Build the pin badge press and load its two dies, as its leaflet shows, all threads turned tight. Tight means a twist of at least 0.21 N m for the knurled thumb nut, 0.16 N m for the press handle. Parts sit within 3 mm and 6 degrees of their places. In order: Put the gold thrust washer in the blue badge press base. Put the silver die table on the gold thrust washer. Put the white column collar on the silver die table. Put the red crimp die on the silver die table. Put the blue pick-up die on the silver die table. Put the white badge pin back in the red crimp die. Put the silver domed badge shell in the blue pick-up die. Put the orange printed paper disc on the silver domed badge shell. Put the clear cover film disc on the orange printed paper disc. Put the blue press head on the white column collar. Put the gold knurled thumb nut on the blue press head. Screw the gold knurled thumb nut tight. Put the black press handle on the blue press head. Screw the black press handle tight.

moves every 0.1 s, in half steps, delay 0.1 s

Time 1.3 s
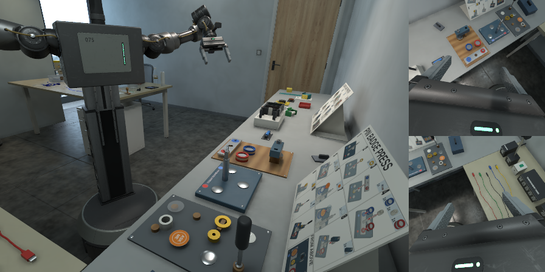C522 R343511392545573449434488426110e253470437 L520513518529573438406509467110e504472621

hold
R500494500 L500494500
R500480500e500480500 L500480500e500480500
R500462500e500464500 L500462500e500462500
R500452500e500452500 L500450500e500452500
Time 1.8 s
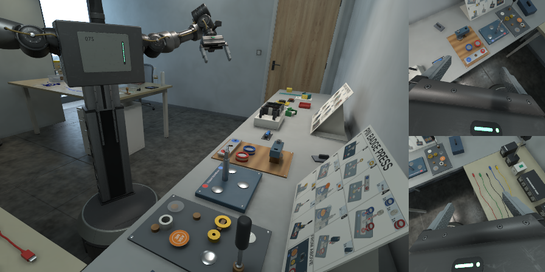C522 R344508392545573449434489426110e253468437 L520510518529573438406509467110e503470621

R500452500e500452502 L500450500e498452500
R500456500e500456502 L500458500e500456500
R500470500e499470496 L500472500e504470499
hold
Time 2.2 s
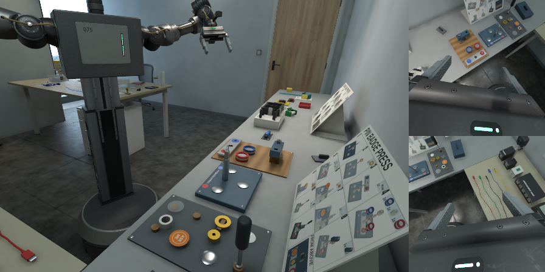C522 R343499392545573449434488426110e253458437 L520501518529573438406509467110e503461621

hold
hold
hold
hold
B503500497
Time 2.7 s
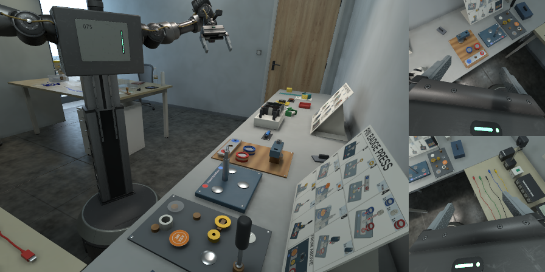C522 R344499392545573449434488426110e253457437 L520500518529573438406509467110e504459621

B513500485
B529499467
R502504491 L504502489 B543498451
L507506480 B549498445
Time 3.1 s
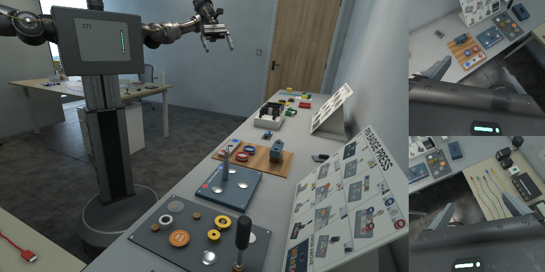C522 R339497390543573446431488429110e252457437 L521499509526572436405509471110e511459610

R502506487 B548498447
B541498455
B527499469
B513500488
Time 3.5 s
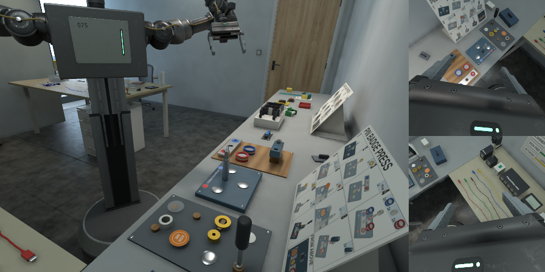C522 R328499376534574441421489440110e248457440 L527501465515574434401509487110e531459571

R500494512 L497494517 B512500500
B524500502
L505504495 B540500500
B551500500
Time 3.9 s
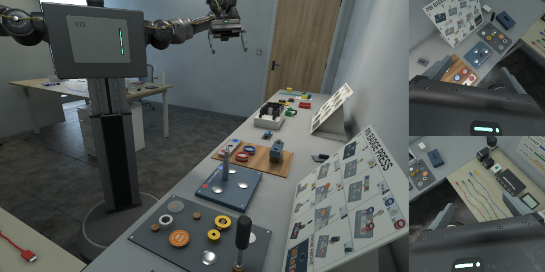C522 R327497375533572439419488442110e250457436 L527499460515572433401509488110e535459561

B557500500
B555500500
B550500500
B539500500
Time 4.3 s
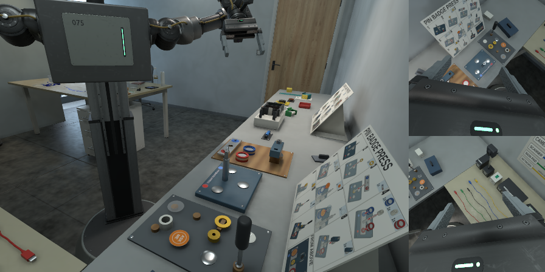C522 R338499349533574441419489442110e259457415 L538501434514574434401509489110e544459540

B525500500
B510500501
B502500508
B502500520
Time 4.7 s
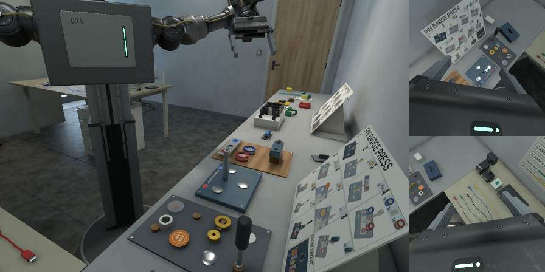C522 R343499339533573441420489442110e263457404 L542500424514573434401509488110e549459529

R499496506 L499496508 B505500533
B507500545
B509500555
R505502495 L504504497 B510500563
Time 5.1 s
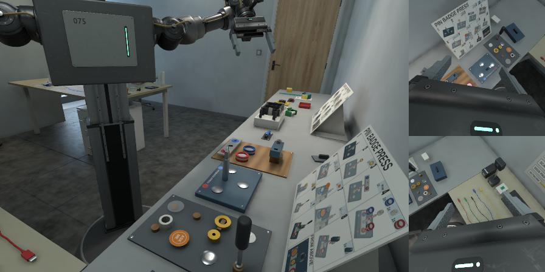C522 R355498335538573443425489435110e271457391 L546499437520573435403509480110e544459541

L499500504 B511501570
B512501575
R501498504 B512501577
R504500499 B512501577
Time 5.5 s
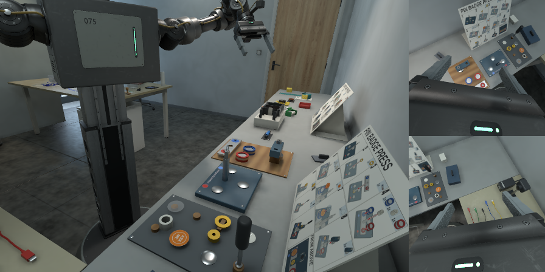C522 R388498324549573452440489421110e295456362 L554500464533573440409509460110e531460565

B513501576
B512501572
B511501566
B509500558
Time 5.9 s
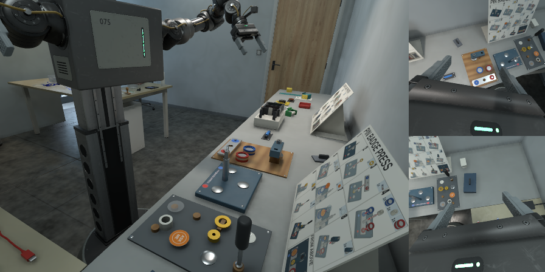C522 R426499320558573464459489409110e326456337 L557500494546573449420509441110e511460588

R496498501 B508500547
B506500537
B504500525
R498500498 L500498498 B502500512
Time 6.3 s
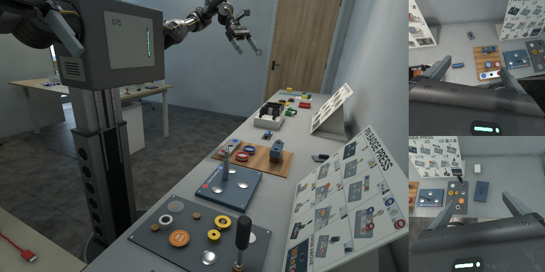C522 R451498323563573473473488404110e349456324 L555500514553573456429509430110e495460600

R494500499 L500498498
hold
hold
hold
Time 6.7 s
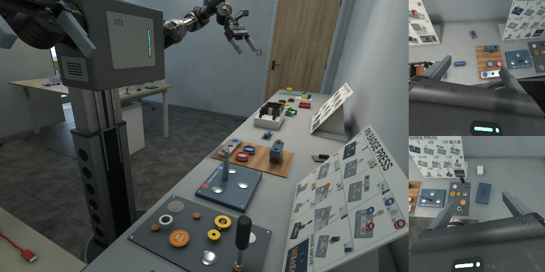C522 R454498324563573475475488404110e353457323 L554500517554573458431509428110e493459601

hold
hold
L500500500
hold
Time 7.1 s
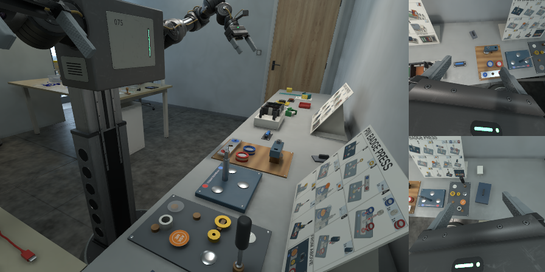C522 R454498324563573475475488404110e353457323 L554500516554573458431509428110e493459601

R500500500
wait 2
R504504501500498500500
R514512501502494498500
R527522503505492493500e518550474
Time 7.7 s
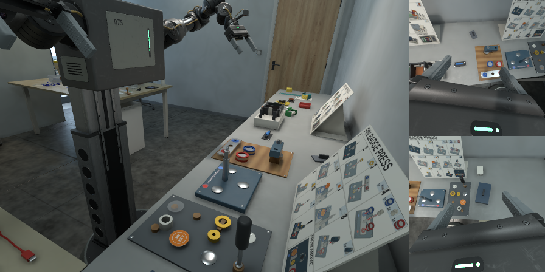C522 R454499324563573475475488404110e353457323 L554500516554573458431509428110e493459601

R537532503506488489500e524578467
R545540504506486487500e530596464
R550548507508486486500e537612467
R549554509509488484500e534624473
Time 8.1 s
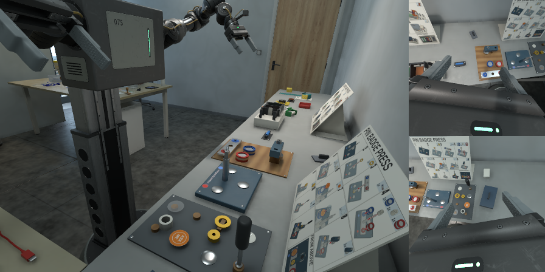C522 R461505324570570483482493402110e357471317 L554500516554573458431509428110e493459601

R545556510509492484500e530630484
R540554509509494484500e532626496
R534554508510496486500e525620505
R525552505508498488500e515606514
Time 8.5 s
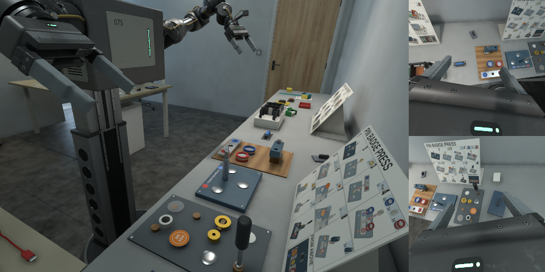C522 R470516326578562492489501401110e364496313 L554500516554573458431509428110e493459601

R517542505506500491500e511584516
R511528502505502493500e509558515
R505518503e504532509
Re503512504
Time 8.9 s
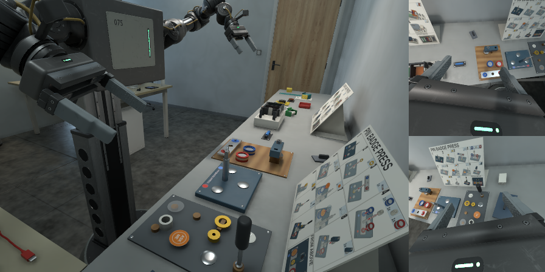C522 R474525327582557496490508401110e367514316 L554500516554573458431509428110e493459601

hold
hold
hold
L501504496500502500500
L506512487496504499500e516524499
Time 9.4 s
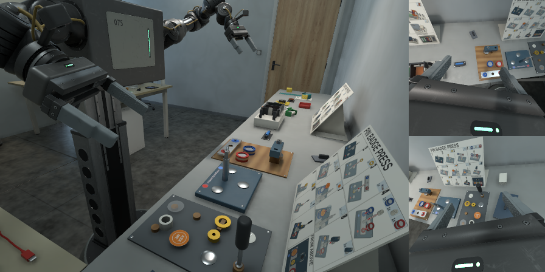C522 R475526328582557496489508401110e367515317 L554500516554573458431509428110e493459601

L509522474494508499500e534548498
R502500500 L514532465489510498500e544574496
L517544458487512498500e549590489
L518550456486512499500e548610487
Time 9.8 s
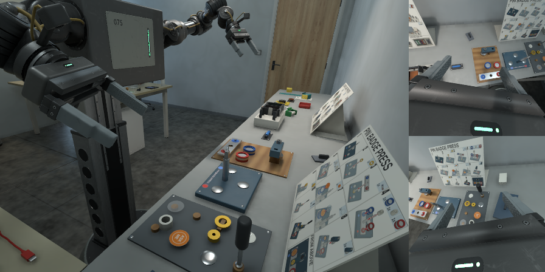C522 R474526327582557496490508401110e367515317 L556504512552571452428507431110e499468600

L514554457484508499500e541622482
L511556459481506497500e531632478
L508556466484502499500e518628478
L507552474486500501500e506614479
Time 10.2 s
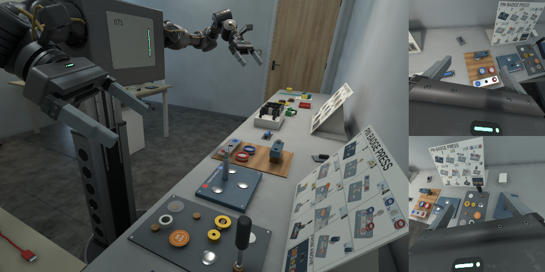C522 R475526327582557496489508401110e367515317 L559515503549564441423500436110e507492597

L505544481488498500500
L502540487490496500500
L501526494
L500514498496498501500
